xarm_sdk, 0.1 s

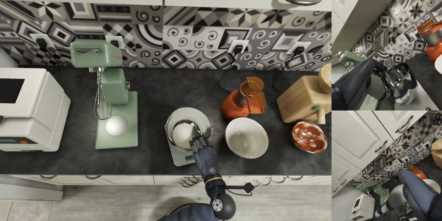R 331 -43 599, 29 93 -23, 93 -33 -15, 96, tips 15 -12 123, 21 106 124, 4 106 125, -13 107 122, -28 104 102. L 453 101 193, 60 11 -80, -78 -16 -61, 48, tips 15 -15 124, 21 -78 125, 4 -79 126, -12 -79 122, -28 -81 109. Camera 258 268 895, 45 -4 -89, 0 -100 4
right.set_servo_cartesian([331.3, -43.3, 598.6, -148.1, -74.0, 39.9])
right.set_gripper_position(850)
right.move_thumb(14.9, -12.0, 123.1)
right.move_index(21.1, 105.6, 124.2)
right.move_middle(3.9, 106.3, 125.3)
right.move_ring(-12.5, 106.7, 121.6)
right.move_little(-28.1, 104.4, 102.2)
left.set_servo_cartesian([453.1, 101.3, 192.7, -142.7, -0.5, -78.6])
left.set_gripper_position(428)
left.move_thumb(15.2, -15.2, 124.0)
left.move_index(21.0, -78.2, 125.1)
left.move_middle(4.1, -78.8, 125.8)
left.move_ring(-12.4, -78.9, 121.6)
left.move_little(-27.5, -80.9, 109.1)

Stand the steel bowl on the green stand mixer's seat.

right.set_servo_cartesian([331.9, -42.9, 598.4, -148.1, -74.0, 39.9])
left.set_servo_cartesian([451.0, 100.8, 188.5, -142.8, -0.2, -78.1])
left.set_gripper_position(429)
left.move_thumb(15.3, -14.9, 124.0)
left.move_index(20.9, -78.4, 125.1)
left.move_ring(-12.5, -78.7, 121.6)
left.move_little(-27.5, -81.2, 109.2)
